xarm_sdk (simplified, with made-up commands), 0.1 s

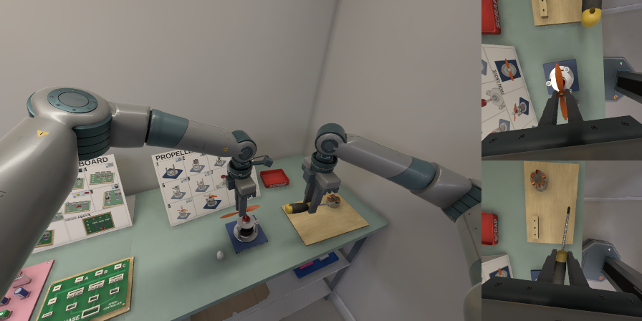R 528 -344 168, 0 0 -100, -100 0 0, 26. L 575 -112 149, 1 0 -100, -99 -17 -1, 18. Base. Camera 142 -23 667, 80 -17 -57, -20 -98 0
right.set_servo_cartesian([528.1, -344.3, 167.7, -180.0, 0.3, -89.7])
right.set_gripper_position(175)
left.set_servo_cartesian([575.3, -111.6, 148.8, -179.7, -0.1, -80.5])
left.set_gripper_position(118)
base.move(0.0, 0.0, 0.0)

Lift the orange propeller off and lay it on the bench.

right.set_servo_cartesian([528.5, -342.7, 168.3, -180.0, 0.1, -89.7])
right.set_gripper_position(112)
left.set_servo_cartesian([571.9, -40.9, 154.9, -180.0, 0.0, -80.4])
left.set_gripper_position(0)
